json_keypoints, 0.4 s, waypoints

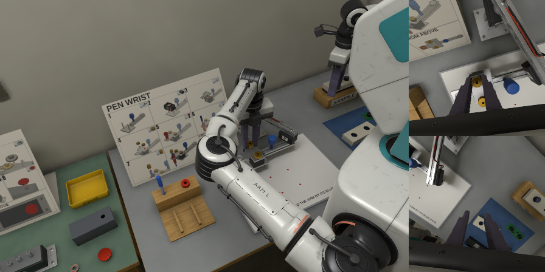R 369 -333 217, 0 0 -100, 18 -98 0, 36. L 484 -42 105, 0 0 -100, -47 -88 0, 23. Base. Camera 32 523 888, 54 -44 -71, -69 -72 -8
{"right": {"points": [369.6, -333.6, 337.5, 364.1, -306.0, 217.5, 374.0, -361.0, 217.4]}, "left": {"points": [483.9, -42.1, 225.5, 473.7, -61.4, 105.5, 493.8, -23.1, 105.4]}, "base": [0.0, 0.0, 0.000]}

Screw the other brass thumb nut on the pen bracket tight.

{"right": {"points": [369.6, -333.9, 337.4, 364.1, -306.3, 217.5, 374.0, -361.2, 217.4]}, "left": {"points": [484.1, -41.7, 225.4, 469.2, -65.7, 105.4, 498.8, -17.9, 105.4]}, "base": [-0.3, 0.0, 0.000]}
